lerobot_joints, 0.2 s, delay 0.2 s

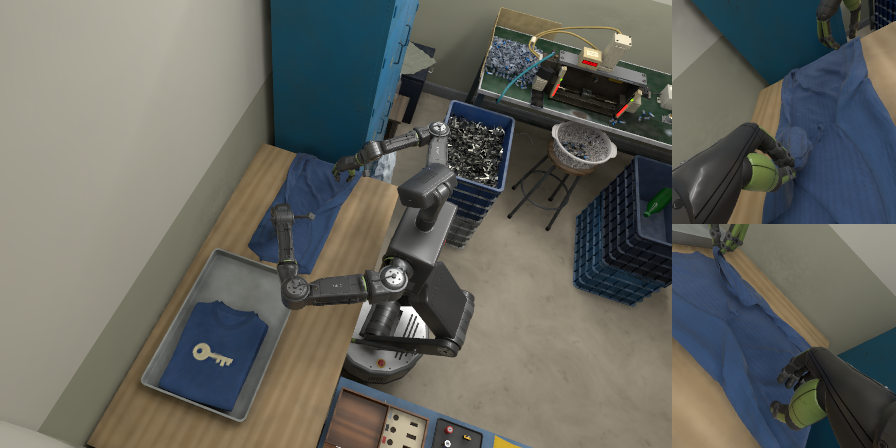R joints 72 79 -77 129 62 -58 39, 416 -272 901, 0 0 -100, 95 31 0, 26, tips 15 26 124, 21 67 126, 4 68 126, -13 68 121, -28 70 109. L joints 89 37 -91 95 88 -51 1, 525 56 920, 0 -1 -100, -54 84 -1, 0, tips 17 -39 125, 23 -53 126, 8 -50 127, -13 -47 122, -28 -49 109. Torso joints 371. Base. Camera 50 928 2490, 16 -52 -84, -90 -42 9
{"right_j1.pos": 71.5, "right_j2.pos": 79.3, "right_j3.pos": -76.8, "right_j4.pos": 129.5, "right_j5.pos": 62.0, "right_j6.pos": -57.9, "right_j7.pos": 38.6, "right_grip.pos": 27, "right_thumb_x.pos": 15.0, "right_thumb_y.pos": 26.2, "right_thumb_z.pos": 124.3, "right_index_x.pos": 21.1, "right_index_y.pos": 67.1, "right_index_z.pos": 125.7, "right_middle_x.pos": 3.6, "right_middle_y.pos": 67.7, "right_middle_z.pos": 125.6, "right_ring_x.pos": -12.8, "right_ring_y.pos": 67.7, "right_ring_z.pos": 121.5, "right_little_x.pos": -27.8, "right_little_y.pos": 69.7, "right_little_z.pos": 109.3, "left_j1.pos": 89.1, "left_j2.pos": 36.7, "left_j3.pos": -91.3, "left_j4.pos": 94.8, "left_j5.pos": 88.2, "left_j6.pos": -50.6, "left_j7.pos": 1.3, "left_grip.pos": 0, "left_thumb_x.pos": 17.2, "left_thumb_y.pos": -39.4, "left_thumb_z.pos": 125.3, "left_index_x.pos": 23.4, "left_index_y.pos": -52.8, "left_index_z.pos": 126.3, "left_middle_x.pos": 8.2, "left_middle_y.pos": -49.9, "left_middle_z.pos": 127.0, "left_ring_x.pos": -13.0, "left_ring_y.pos": -46.6, "left_ring_z.pos": 122.0, "left_little_x.pos": -27.9, "left_little_y.pos": -48.9, "left_little_z.pos": 109.3, "t1.pos": 371.0, "forward.pos": 0.0, "left.pos": 0.0, "turn_left.pos": 0.0}

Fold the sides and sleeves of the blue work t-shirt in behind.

{"right_j1.pos": 71.6, "right_j2.pos": 79.3, "right_j3.pos": -76.7, "right_j4.pos": 129.5, "right_j5.pos": 62.1, "right_j6.pos": -58.0, "right_j7.pos": 38.5, "right_grip.pos": 27, "right_thumb_x.pos": 15.2, "right_thumb_y.pos": 26.1, "right_thumb_z.pos": 124.3, "right_index_x.pos": 21.1, "right_index_y.pos": 67.2, "right_index_z.pos": 125.7, "right_middle_x.pos": 3.6, "right_middle_y.pos": 67.8, "right_middle_z.pos": 125.6, "right_ring_x.pos": -12.8, "right_ring_y.pos": 67.8, "right_ring_z.pos": 121.4, "right_little_x.pos": -27.8, "right_little_y.pos": 69.9, "right_little_z.pos": 109.3, "left_j1.pos": 84.9, "left_j2.pos": 38.9, "left_j3.pos": -93.3, "left_j4.pos": 100.8, "left_j5.pos": 82.4, "left_j6.pos": -46.9, "left_j7.pos": 3.9, "left_grip.pos": 0, "left_thumb_x.pos": 19.2, "left_thumb_y.pos": -76.1, "left_thumb_z.pos": 106.6, "left_index_x.pos": 18.7, "left_index_y.pos": -32.3, "left_index_z.pos": 116.9, "left_middle_x.pos": 4.7, "left_middle_y.pos": -37.4, "left_middle_z.pos": 120.1, "left_ring_x.pos": -13.0, "left_ring_y.pos": -47.4, "left_ring_z.pos": 122.0, "left_little_x.pos": -27.9, "left_little_y.pos": -49.6, "left_little_z.pos": 109.3, "t1.pos": 370.5, "forward.pos": 0.1, "left.pos": 0.0, "turn_left.pos": 0.0}
